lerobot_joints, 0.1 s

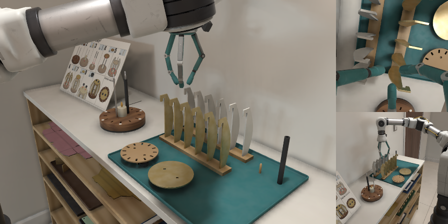R joints 108 32 -96 77 -78 95 61, 596 -105 212, 1 0 -100, -96 26 -1, 27, tips 0 -20 199, 17 10 199, -18 10 200. Torso joints 341. Base. Camera 59 -779 478, 54 75 -39, 81 -58 -1
{"j1.pos": 107.9, "j2.pos": 31.9, "j3.pos": -95.8, "j4.pos": 77.4, "j5.pos": -78.4, "j6.pos": 94.7, "j7.pos": 60.6, "grip.pos": 16, "thumb_x.pos": 0.0, "thumb_y.pos": -19.9, "thumb_z.pos": 199.0, "index_x.pos": 17.3, "index_y.pos": 10.2, "index_z.pos": 199.3, "middle_x.pos": -17.6, "middle_y.pos": 10.2, "middle_z.pos": 199.6, "t1.pos": 341.5, "forward.pos": 0.0, "left.pos": 0.0, "turn_left.pos": 0.0}

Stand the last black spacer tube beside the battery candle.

{"j1.pos": 108.4, "j2.pos": 38.3, "j3.pos": -97.2, "j4.pos": 75.5, "j5.pos": -79.2, "j6.pos": 95.5, "j7.pos": 58.0, "grip.pos": 16, "thumb_x.pos": 0.0, "thumb_y.pos": -20.0, "thumb_z.pos": 198.9, "index_x.pos": 17.4, "index_y.pos": 10.5, "index_z.pos": 199.2, "middle_x.pos": -18.2, "middle_y.pos": 10.2, "middle_z.pos": 199.5, "t1.pos": 341.0, "forward.pos": 0.0, "left.pos": -0.1, "turn_left.pos": 0.0}
